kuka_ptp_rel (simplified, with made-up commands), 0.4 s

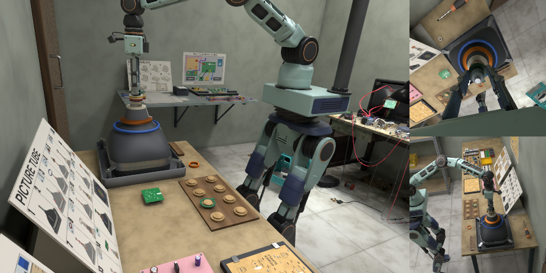R joints -2 56 -40 61 34 74 -16, 637 -189 304, 0 0 -100, -32 -95 0, 47. Torso joints 426. Base. Camera 857 801 480, -44 -83 -34, -89 45 6

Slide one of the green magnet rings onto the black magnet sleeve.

PTP_REL {A1 0.05, A2 0.39, A3 0.24, A4 0.24, A5 0.09, A6 -0.60, A7 -0.09}
GRIP(60.1)
